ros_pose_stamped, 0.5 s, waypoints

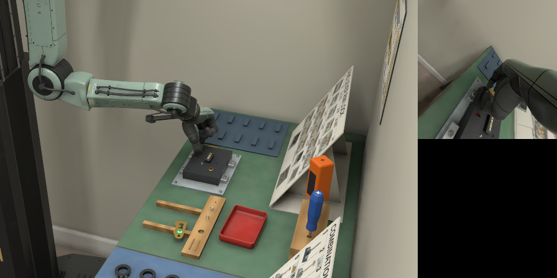R 446 117 38, 29 1 -96, 7 100 3, 6, tips 22 39 128, 24 75 131, 8 52 89, -13 48 80. Base. Camera 631 -1249 899, -10 85 -52, 99 14 4
pose: {position: {x: 0.4463, y: 0.1173, z: 0.0377}, orientation: {x: 0.035, y: 0.988, z: 0.011, w: 0.147}}
gripper: {position: 0.0056}
thumb: {thumb_x: 0.0224, thumb_y: 0.0388, thumb_z: 0.1283}
index: {index_x: 0.0236, index_y: 0.0747, index_z: 0.1308}
middle: {middle_x: 0.0076, middle_y: 0.0522, middle_z: 0.0891}
ring: {ring_x: -0.0134, ring_y: 0.0480, ring_z: 0.0799}
base: {forward: 0.0000, left: 0.0000, turn_left: 0.000}

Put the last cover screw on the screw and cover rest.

pose: {position: {x: 0.4456, y: 0.1177, z: 0.0378}, orientation: {x: 0.035, y: 0.988, z: 0.011, w: 0.148}}
gripper: {position: 0.0000}
thumb: {thumb_x: 0.0224, thumb_y: 0.0448, thumb_z: 0.1293}
index: {index_x: 0.0246, index_y: 0.0697, index_z: 0.1308}
middle: {middle_x: 0.0074, middle_y: 0.0521, middle_z: 0.0891}
ring: {ring_x: -0.0133, ring_y: 0.0480, ring_z: 0.0801}
